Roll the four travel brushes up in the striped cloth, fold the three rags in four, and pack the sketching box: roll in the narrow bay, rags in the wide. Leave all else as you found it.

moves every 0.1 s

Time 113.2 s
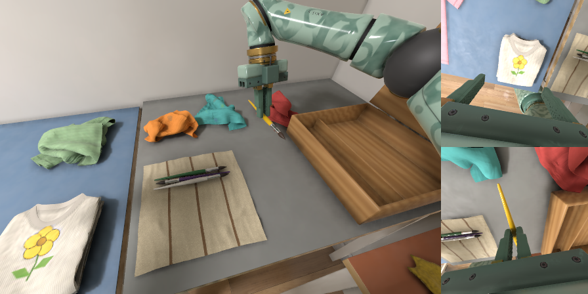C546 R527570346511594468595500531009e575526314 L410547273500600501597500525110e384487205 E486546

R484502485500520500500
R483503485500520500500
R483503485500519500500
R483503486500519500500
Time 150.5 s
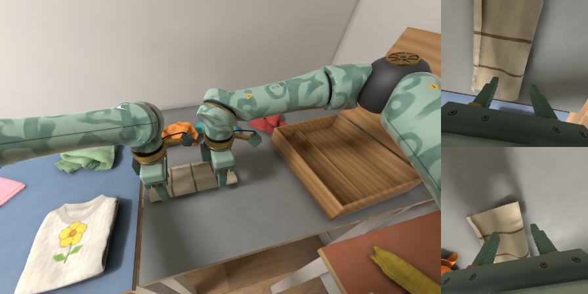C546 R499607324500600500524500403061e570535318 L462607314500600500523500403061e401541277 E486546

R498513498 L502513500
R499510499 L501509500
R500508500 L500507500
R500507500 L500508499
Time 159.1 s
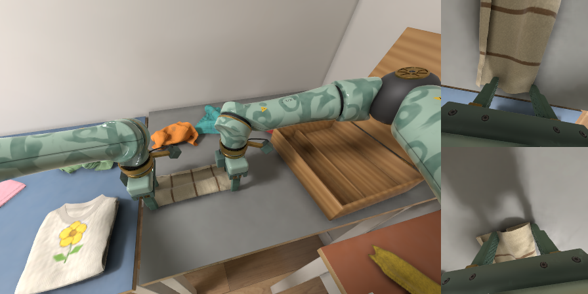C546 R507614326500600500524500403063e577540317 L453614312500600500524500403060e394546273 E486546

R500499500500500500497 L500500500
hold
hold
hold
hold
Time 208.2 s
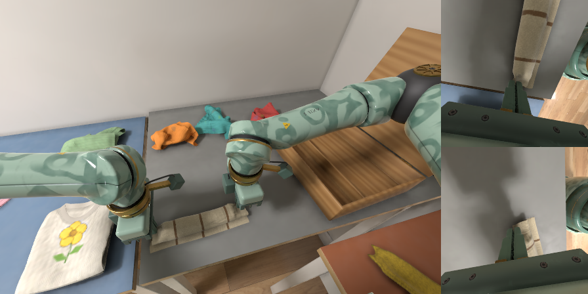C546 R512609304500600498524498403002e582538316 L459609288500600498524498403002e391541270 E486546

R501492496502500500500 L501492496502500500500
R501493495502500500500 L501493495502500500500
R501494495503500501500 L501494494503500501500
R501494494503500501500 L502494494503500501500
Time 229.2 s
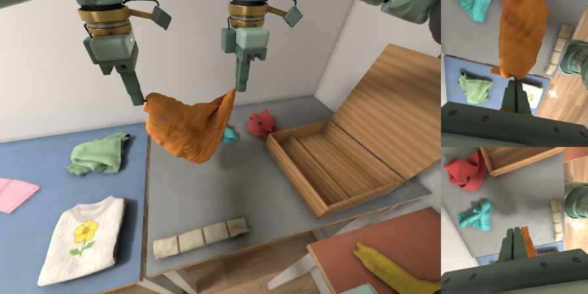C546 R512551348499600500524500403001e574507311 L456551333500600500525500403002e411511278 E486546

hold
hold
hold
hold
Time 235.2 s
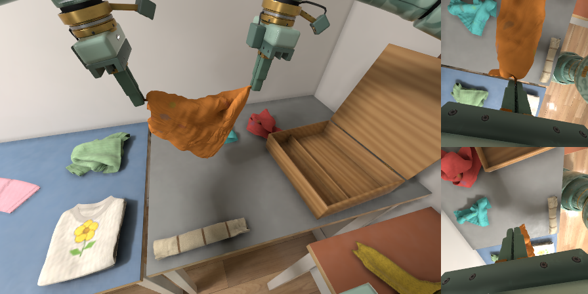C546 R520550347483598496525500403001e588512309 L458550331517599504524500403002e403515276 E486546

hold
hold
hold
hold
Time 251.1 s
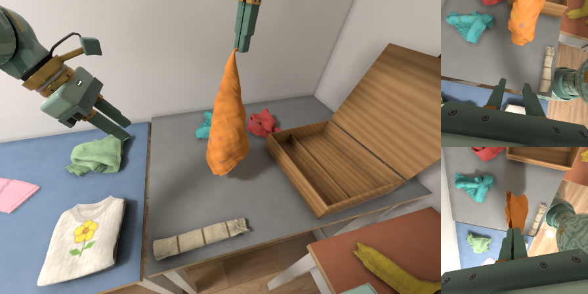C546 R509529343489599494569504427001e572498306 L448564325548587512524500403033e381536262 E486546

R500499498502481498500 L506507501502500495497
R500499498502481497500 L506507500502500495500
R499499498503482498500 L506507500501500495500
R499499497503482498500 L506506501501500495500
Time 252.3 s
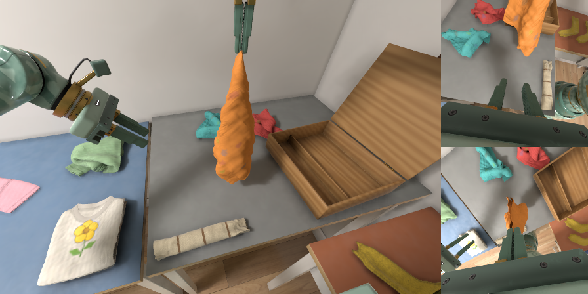C546 R509529342500600500600500501001e569493304 L456572327563576516524500403030e380547260 E486546

R500499498500482501500 L509505502500500498497
R500499498500481500500 L509504502500500498497
R501500499500481500500 L510503502501500498500
R500499499500481500500 L511503502501500497500
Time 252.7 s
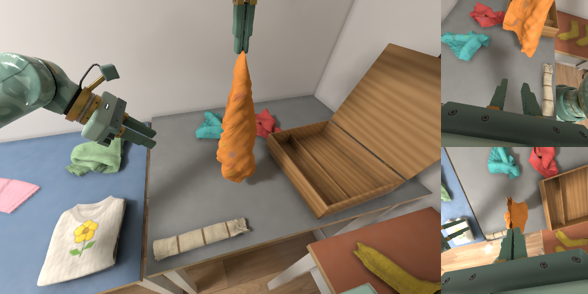C546 R509529341500600500596500527001e569493304 L460574328566574516524500403027e382549262 E486546

R500499498500481500500 L511504502501500497500
R500499498500481500500 L511504502
R501500498500482500500 L511503502501500498500
R501500499500482500500 L512503502501500497500
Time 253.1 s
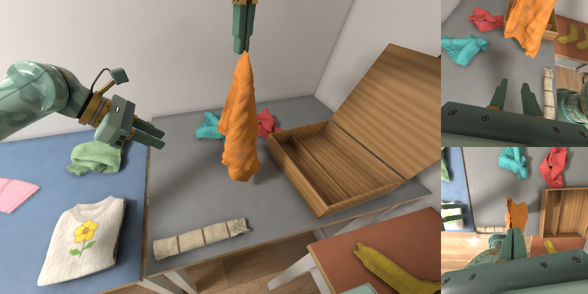C546 R509529341500600500585500552001e569493303 L465575329568571517524500403027e384552264 E486546

R501500499500481500500 L512503502
R500499499500481500500 L512502502500500498500
R500499499500482500500 L513502503500500498500
R500499499500482500500 L513502503501500497500
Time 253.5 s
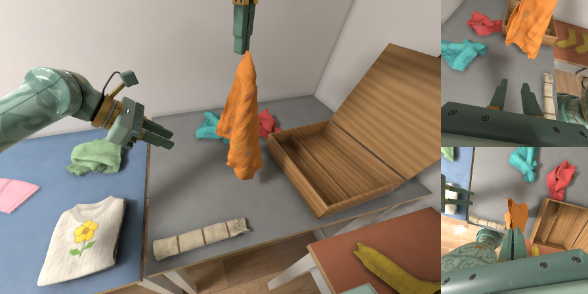C546 R509529341500600500568500573001e569492303 L470577330570569517524500403027e386554266 E486546

R500500499500482500500 L512502503
R500500498500481500500 L508501501
R501499499500481500500 L503500500
R501499499500481500500
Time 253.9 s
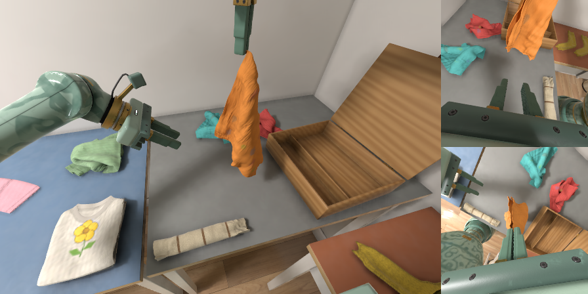C546 R509529340500600500546500589001e569492303 L473577331572567518524500403027e388555267 E486546

R500499499500483500500
R500499499500489500500
hold
hold
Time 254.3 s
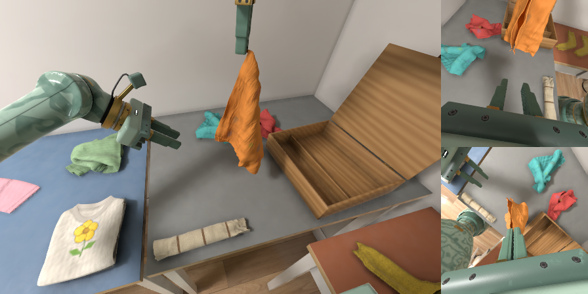C546 R510529340500600500530500595001e569492303 L473577331572567518524500403027e388555267 E486546

hold
hold
hold
hold
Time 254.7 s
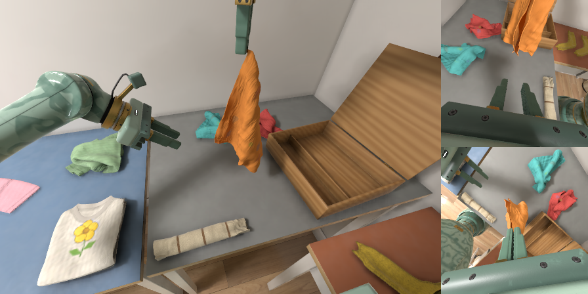C546 R510529340500600500531500595001e569492303 L473577331572567518524500403027e388555267 E486546

hold
hold
hold
hold
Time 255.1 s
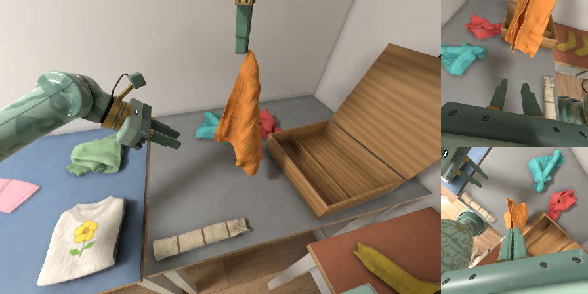C546 R510529340500600500531500595001e569492303 L473577331572567518524500403027e388555267 E486546

hold
hold
hold
hold
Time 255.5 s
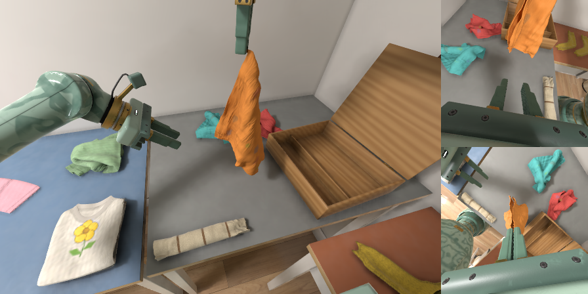C546 R510529340500600500531500595001e569492303 L473577331572567518524500403027e388555267 E486546

hold
hold
hold
hold
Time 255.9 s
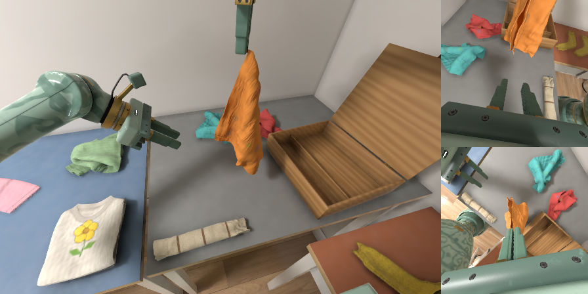C546 R510529340500600500531500595001e569492303 L473577331572567518524500403027e388555267 E486546

hold
hold
hold
hold
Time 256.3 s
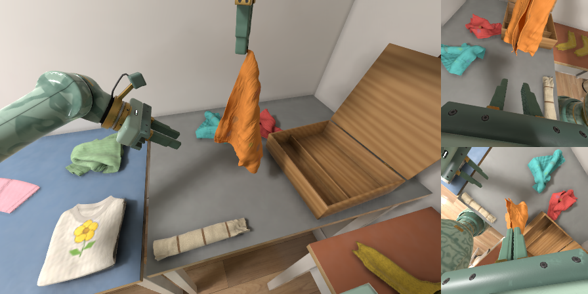C546 R510529340500600500531500595001e569492303 L473577331572567518524500403027e388555267 E486546

hold
L511500503501500497497
L522501506501500494500
L528502507502500493500
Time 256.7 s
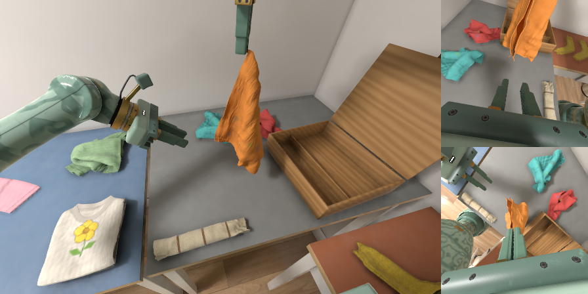C546 R510529340500600500531500595001e569492303 L479578333575563518524499403024e390557269 E486546

L528502507502499494500
L527501507502499494500
L525502507502500494497
L520504505
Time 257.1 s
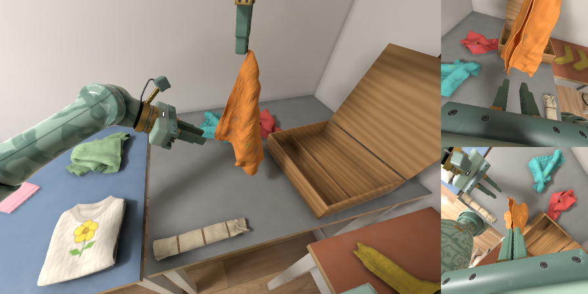C546 R510529340500600500531500595001e569492303 L490579336580556520524500403021e396562272 E486546

L514506503
L511506502
L510506502
L510506502
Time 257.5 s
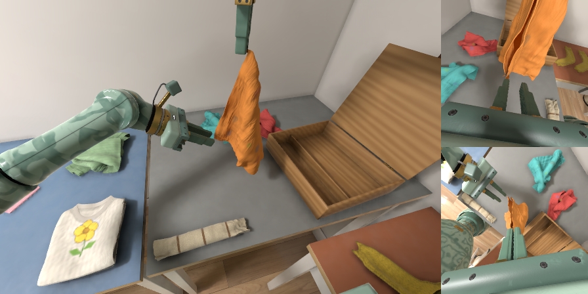C546 R510528340500600500531500595001e569492303 L494582337580556520524500403021e400564274 E486546

L509506502
L506504501
hold
hold
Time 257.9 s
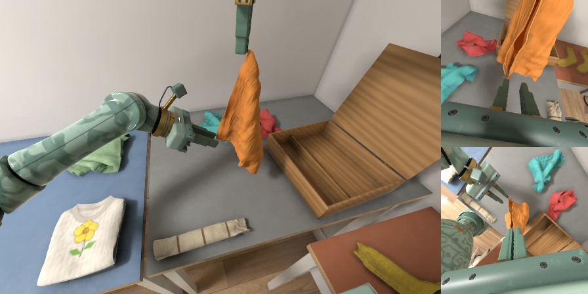C546 R510529340500600500531500595001e569492303 L496583338580556520524500403021e402565275 E486546

hold
hold
hold
hold
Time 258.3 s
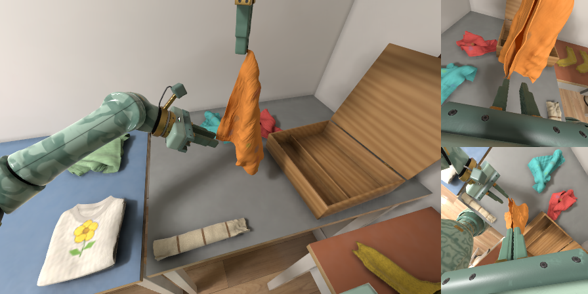C546 R510529340500600500531500595001e569492303 L496583338580556520524500403021e402565275 E486546

hold
hold
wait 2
L497497500
L494496501
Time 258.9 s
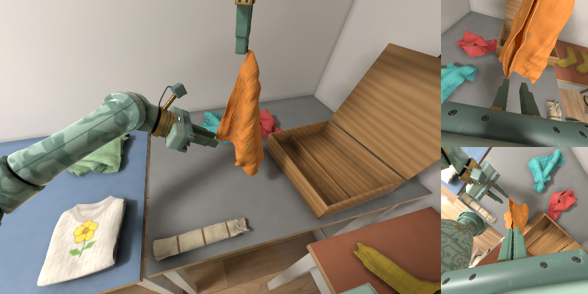C546 R510529340500600500531500595001e569492303 L496583338580556520524500403021e402565275 E486546

L492495501
L492496500
L495497500
Le498497499
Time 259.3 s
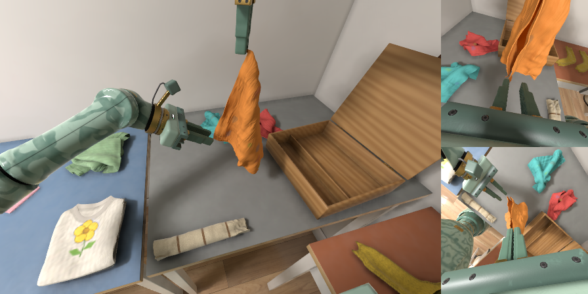C546 R510529340500600500531500595001e569492303 L493582338580556520524500403021e401564275 E486546

hold
hold
hold
hold
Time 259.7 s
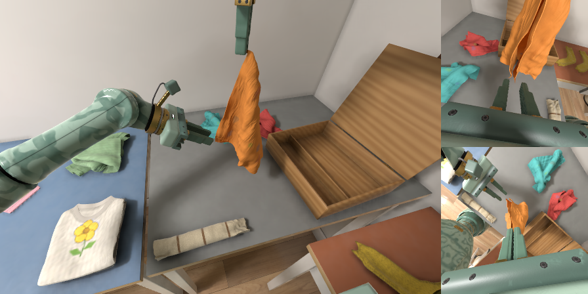C546 R509529340500600500531500595001e569492303 L493582338580556520524500403021e400564275 E486546

hold
L501500500
hold
hold
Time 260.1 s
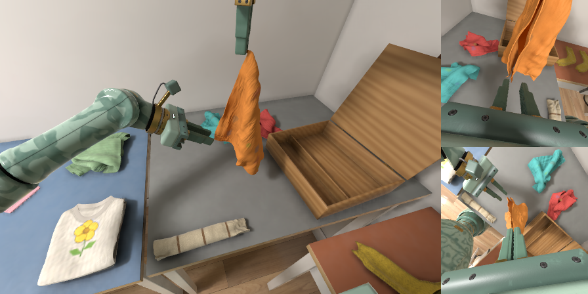C546 R509529340500600500531500595001e569492303 L493582338580556520524500403021e401564275 E486546

hold
hold
hold
hold
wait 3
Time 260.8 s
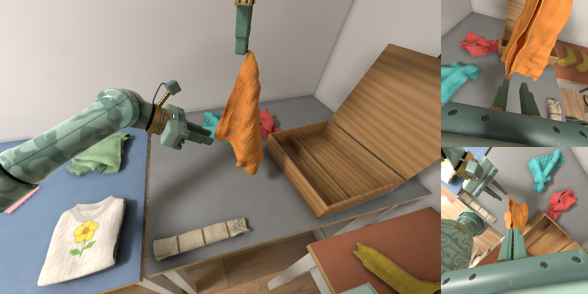C546 R509529340500600500531500595001e569492303 L493582338580556520524500403021e401564275 E486546

hold
hold
hold
hold
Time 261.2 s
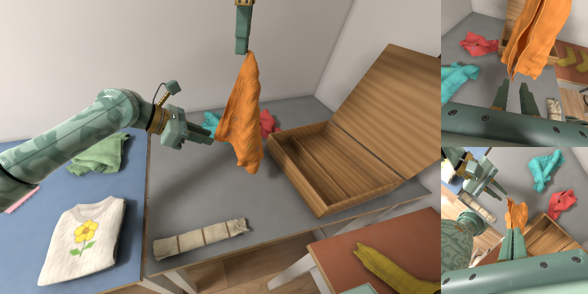C546 R509529340500600500531500595001e569492303 L493582338580556520524500403021e401564275 E486546

hold
hold
hold
hold
hold
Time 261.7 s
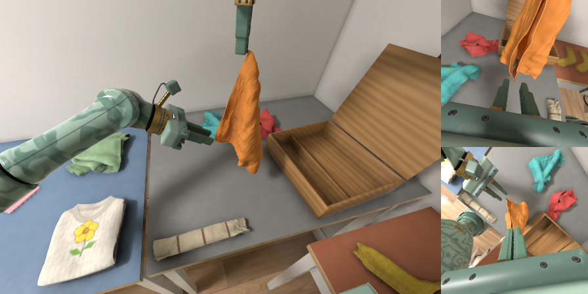C546 R509529340500600500531500595001e569492303 L493582338580556520524500403021e401564275 E486546

hold
hold
hold
hold
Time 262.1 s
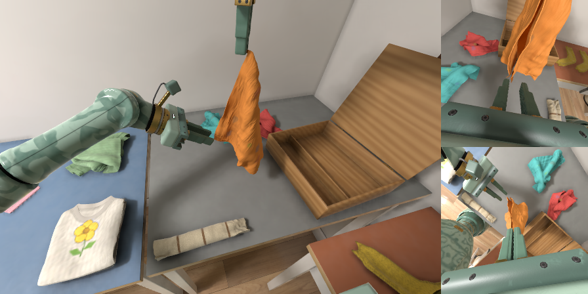C546 R509529340500600500531500595001e569492303 L493582338580556520524500403021e401564275 E486546

hold
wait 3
L500500500501500493500
L499502501503500487500
L499503502504499484500
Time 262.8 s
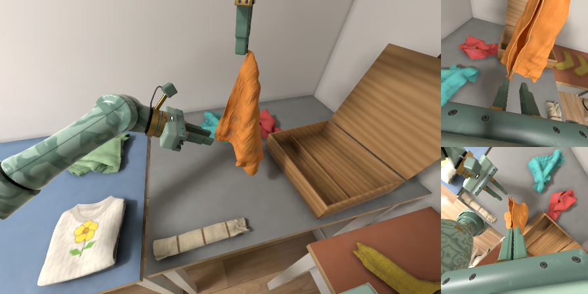C546 R509529340500600500531500595001e569492303 L493582339585549521524500403021e400569273 E486546

L499503502505499484500
L500503501504500484500
L500503501504500485500
L503502502
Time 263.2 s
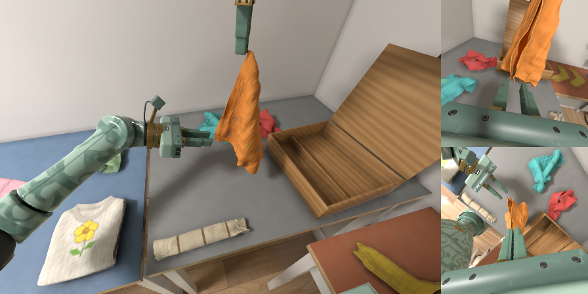C546 R509529340500600500531500595001e569492303 L493584340593527523524500403021e402581267 E486546

L508501502501500496500
L510501503
L510502502
L506500501
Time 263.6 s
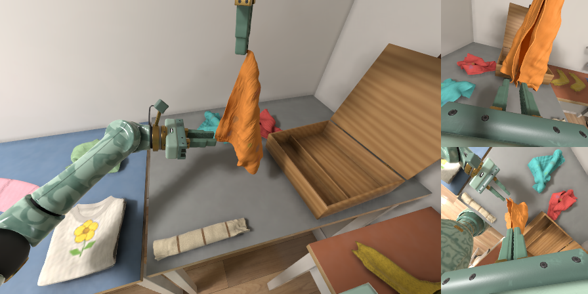C546 R509529340500600500531500595001e569492303 L496585341594524523524500403021e406583267 E486546

hold
hold
hold
hold
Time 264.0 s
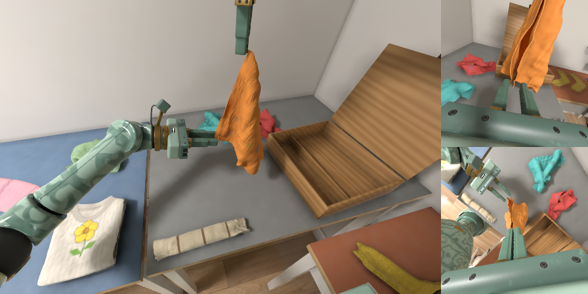C546 R509529340500600500531500595001e569492303 L497584341594524524524500403021e406583268 E486546

hold
hold
hold
L501500500500500500493
L501500501500500500488
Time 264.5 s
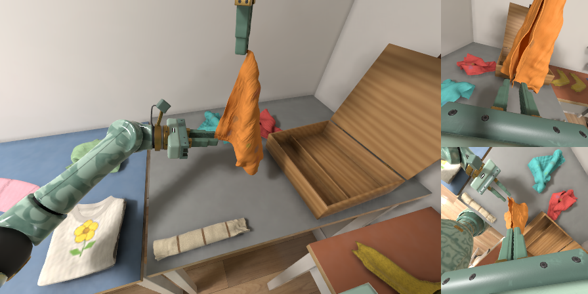C546 R509529340500600500531500595001e569492303 L497585341594524524524500403009e406583268 E486546

hold
L501499500500500500491
L501499500
L502500500
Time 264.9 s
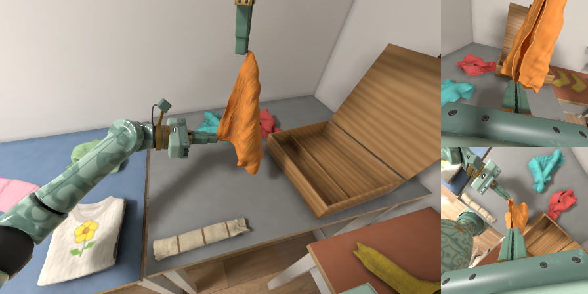C546 R509529340500600500531500595001e569492303 L497585341594524524524500403002e407583268 E486546

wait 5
L500499500
hold
hold
hold
R506498499500497500500 L495492494499500506500
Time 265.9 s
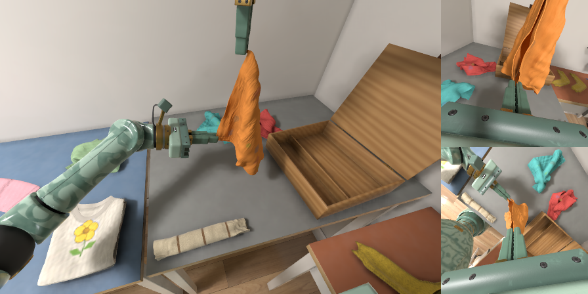C546 R509529340500600500531500595001e569492303 L497585342594524524524500403002e407583268 E486546

R513496498500494500500 L490485489497500513500
R517495497500493500500 L488481487496500516500e475459509
R517496497500493500500 L489481487496500516500
R516498498500493500500 L489481487496501515500
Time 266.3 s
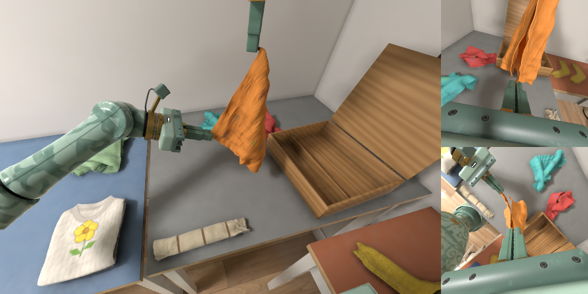C546 R515527340499600500522500598001e574491301 L493578337587543523525500403002e398569271 E486546

R516498497500492500500 L490480487496501515500
R517499496500492499500 L491480487496501515500
R517499496499493499500 L492479487496500516500
R516500496499493500500 L492478487496500516500
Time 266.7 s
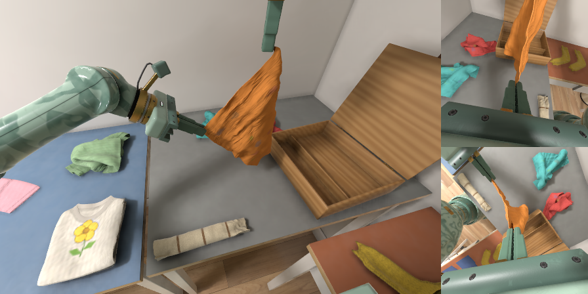C546 R522527339500600500511500599001e580491299 L489570332576562519525500403002e395553274 E486546

R517502496500493500500 L492477488496500517500
R518505495500493500500 L493475487495501517500
R518507494500493500500 L494474487495500517500
R517508494500493500500 L494475487496500516500
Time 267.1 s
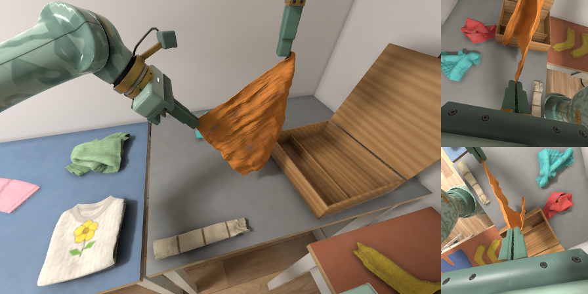C546 R529529337500600499501501600001e587493297 L486560327559579515525500403002e397535277 E486546

R516509494500492500500 L495476487496500516500
R515509493500493500500 L496478487496501516500
R513509493500493500500 L498481489496501516500
R511509493500494500500 L499484489496500516500
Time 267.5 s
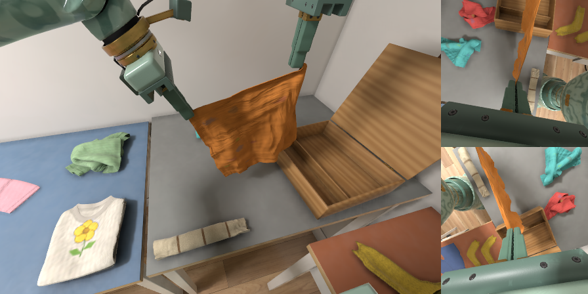C546 R535533334499600499491500600001e594496296 L485551322540591510524500403002e404519278 E486546

R510509493500494499500 L500487490496500515500
R509509492500495499500 L500488490496500514500
R509509492500496500500 L499489491496500513500
R509509493500495500500 L499490491497500513500
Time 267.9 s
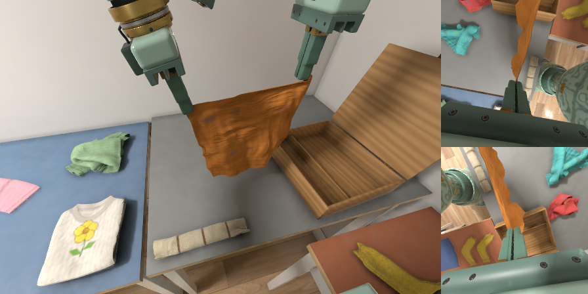C546 R539537331499600499483501599001e599499294 L485545318522598505525499403002e413507277 E486546

R508510493500495499500 L499492491497500514500
R507510492500495499500 L499494491497500515500
R506510492501496499500 L499496492496500514500
R505506496 L498498495
